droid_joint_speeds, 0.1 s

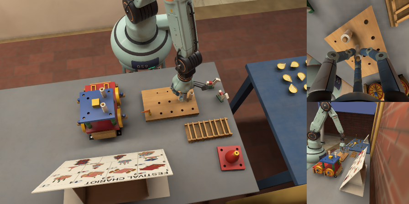R joints -22 16 133 -8 23 90, 302 131 76, 0 0 -100, 50 -87 0, 12, tips 0 -14 146, 13 7 146, -11 7 146. Torso joints 261. Base. Camera 777 -63 968, -45 6 -89, 15 99 -1

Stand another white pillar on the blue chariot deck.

[0.04, -0.55, -0.07, 0.16, 0.62, -0.22, 1.00, 0.000, 0.000, 0.000, 0.000, 0.000, 0.000, 0.000, 0.000, 0.000, 0.000, 0.000, 0.000, 0.00]
